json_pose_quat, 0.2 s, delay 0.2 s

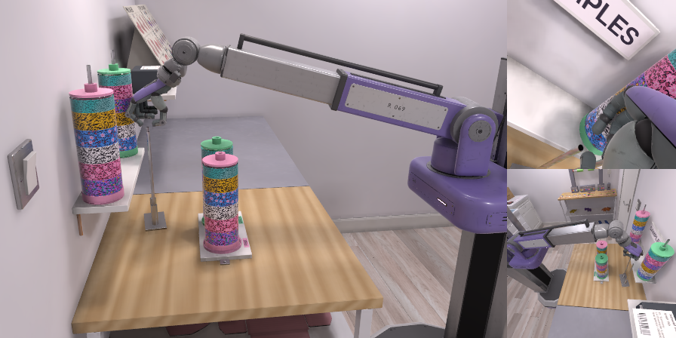R 882 -140 291, 0 0 -100, 98 -19 0, 8, tips 17 28 104, 18 66 105, 6 36 86, -9 31 78, -18 32 70. Base. Camera 778 1098 611, -14 -93 -34, -99 15 0
{"arm": {"position": [0.882, -0.140, 0.291], "rotation": [0.003, 0.770, 0.638, 0.000], "gripper": 0.008, "thumb": [0.017, 0.028, 0.104], "index": [0.018, 0.066, 0.105], "middle": [0.006, 0.036, 0.086], "ring": [-0.009, 0.031, 0.078], "little": [-0.018, 0.032, 0.070]}, "base": [0.000, 0.000, 0.000]}

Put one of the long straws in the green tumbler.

{"arm": {"position": [0.882, -0.139, 0.256], "rotation": [-0.001, 0.770, 0.638, 0.001], "gripper": 0.007, "thumb": [0.018, 0.028, 0.104], "index": [0.018, 0.064, 0.105], "middle": [0.007, 0.036, 0.087], "ring": [-0.009, 0.031, 0.077]}}
